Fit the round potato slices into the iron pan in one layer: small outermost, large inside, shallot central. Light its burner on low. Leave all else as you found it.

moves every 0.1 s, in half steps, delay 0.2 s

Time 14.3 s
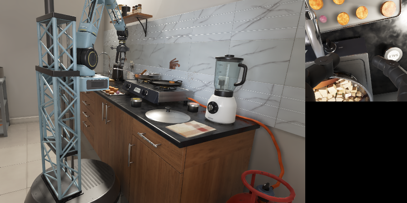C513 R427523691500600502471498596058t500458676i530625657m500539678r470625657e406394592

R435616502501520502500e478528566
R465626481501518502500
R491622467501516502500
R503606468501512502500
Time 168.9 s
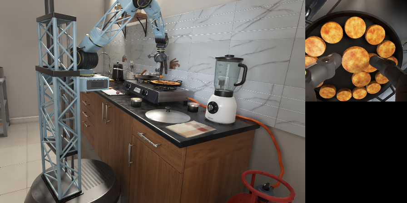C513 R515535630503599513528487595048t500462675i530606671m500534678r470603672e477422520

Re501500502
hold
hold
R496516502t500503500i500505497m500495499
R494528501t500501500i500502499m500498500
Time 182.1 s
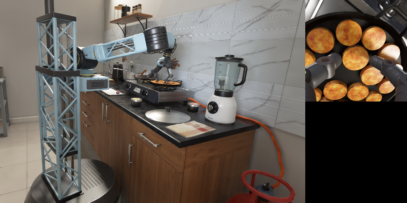C513 R520542615488599506411486544050t500462676i530601673m500535678r470606671e504480498

Rt500500501i500512491m500501500r500510492
R505486491t500498500i500508493m500502500r500508493
R509462476t500498500m500502500r500507494
R495436456i500502498m500503500e475474465
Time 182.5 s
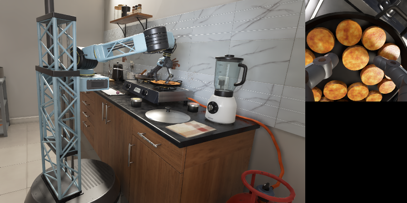C513 R520542615488599506411486544063t500456676i530619662m500542678r470618663e504480498

R469420444500498500500i500505496r500502498e463466449
R432428459499498498500i500505496e463458458
R396446491e472454482
R372468525497498499500r500503497e486454509
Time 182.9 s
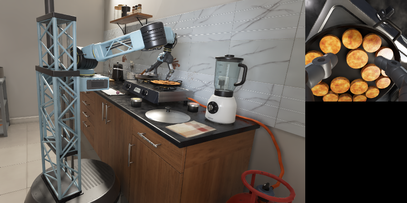C513 R518532608488599506411486544066t500454676i530622660m500543678r470625657e499475491

R367480541e498456528
R366484550498498501500e504454542
R366488554500498500500e508456554
R368490558500498500500e511454566
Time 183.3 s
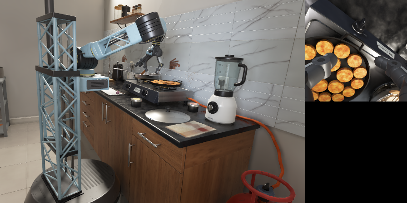C513 R496524610490599505410489543067t500454676i530624658m500544678r470622660e495466491

R368490558500498500500e511452575
R369492559498498501500e510446586
R370494561500498500500e506446597
R371492563500496500500e501442606
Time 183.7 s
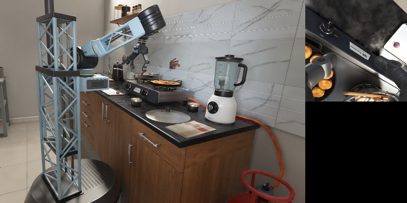C513 R470522620492600504410491542067t500454676i530623658m500544678r470622659e496456503

R371492563500496500500e494440615
R371492565500498500500e487438623
R372494567499498498500e479438629
R377496567
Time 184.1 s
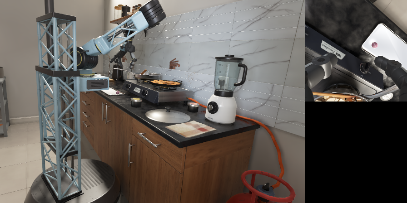C513 R445521632493600503409493541067t500454676i530623658m500544678r470622659e496443524

R384496568500498500500
R394498565500498500500
R403500566500498500500e458464617
R408502568500498500500e458472613
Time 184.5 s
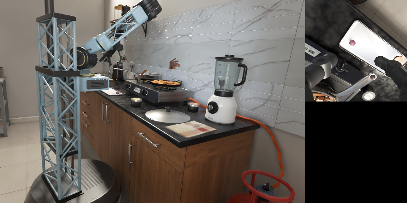C513 R421520645496600502409495540067t500454676i530623658m500544678r470622659e490430550

R418504570500498500500e456480609
R424506573e454484604
R429508575502498499500e450486601
R438514580e442482593
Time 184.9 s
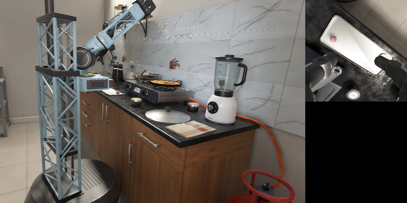C513 R403520657497600501408497539067t500454676i530623658m500544678r470622659e480423573

R446520583502498499500e444492593
R454526586500498500500e453508593
R461542591500498500500e464528601
R467558595501498497500e468542606
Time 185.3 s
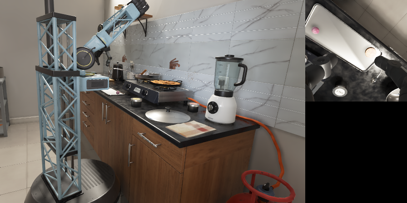C513 R391523673498600500408498538067t500454676i530623658m500544678r470622659e469420593

R475584589e474554605
R482606579e478560599
R490622560502498499500e475550583
R494626543e477550573
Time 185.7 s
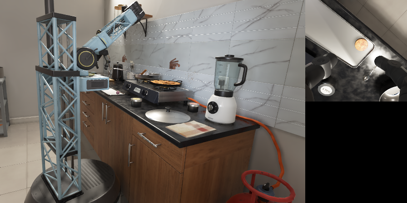C513 R384533691499600499407499537067t500454676i530623658m500544678r470622659e463428614

R497616526504498498500e487548557
R500602513e495548546
R501578506502500499500e497536532
R501556502e497526521
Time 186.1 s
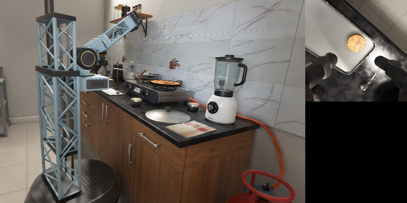C513 R382557701500600499407500536067t500454676i530623658m500544678r470622659e459439629

R500530500e499514512
R501512497
hold
hold
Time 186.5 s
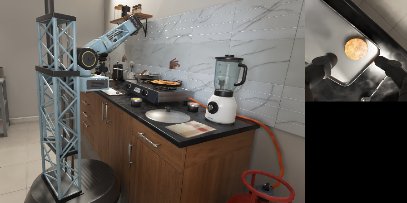C513 R383569701500600499407500536067t500454676i530623658m500544678r470622659e458445634

hold
R500510496500506500500t500501500m500499500r500503497
R499524494500512500500t500504499i500499500m500494499r500501499
R499536494500512500500t500501500i500501499m500499500r500503497
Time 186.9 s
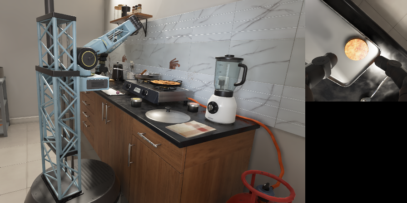C513 R383569701500600500407500536067t500454676i530623658m500544678r470622659e459445634

R500542496500510500500i500503497r500505496
R502536495
R501526497r500503497
hold
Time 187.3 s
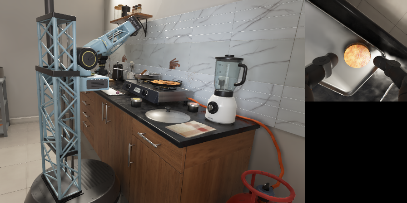C513 R383576700500600500410500544064t500455676i530622660m500542678r470623658e457446636

R500504500
hold
hold
Rt500501500i500503497
